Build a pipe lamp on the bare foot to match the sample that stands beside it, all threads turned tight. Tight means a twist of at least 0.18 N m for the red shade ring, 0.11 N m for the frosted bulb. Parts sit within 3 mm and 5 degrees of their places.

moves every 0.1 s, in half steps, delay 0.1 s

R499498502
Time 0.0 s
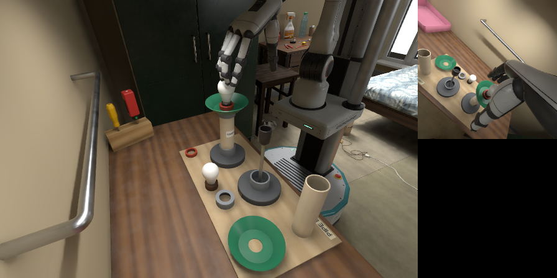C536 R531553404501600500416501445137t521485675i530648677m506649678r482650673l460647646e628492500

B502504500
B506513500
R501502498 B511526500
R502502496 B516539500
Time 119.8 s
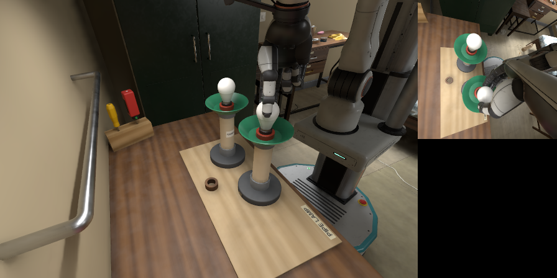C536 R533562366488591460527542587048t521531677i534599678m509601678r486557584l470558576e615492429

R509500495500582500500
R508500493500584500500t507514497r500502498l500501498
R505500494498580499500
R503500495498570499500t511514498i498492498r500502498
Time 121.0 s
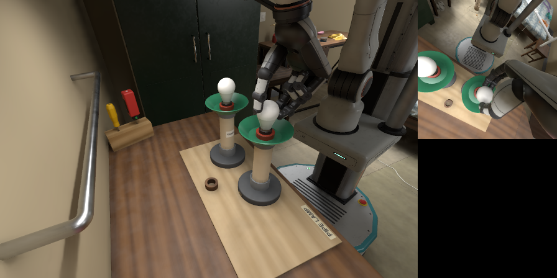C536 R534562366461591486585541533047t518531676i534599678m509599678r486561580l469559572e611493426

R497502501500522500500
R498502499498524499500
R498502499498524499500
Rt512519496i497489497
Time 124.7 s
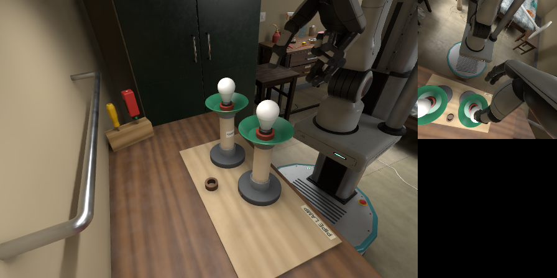C536 R551543377459591494589542516100t522506677i534626678m509627678r486557594l470555584e625491437

hold
hold
hold
hold
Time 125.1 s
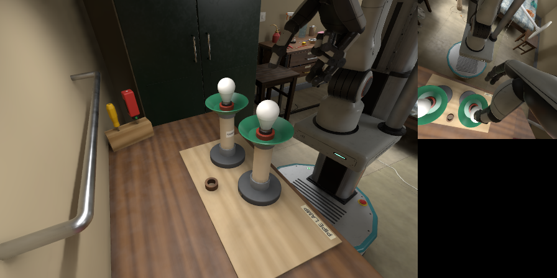C536 R551543377459591494589542516100t522506677i534626678m509627678r486557594l470555584e625491437

done
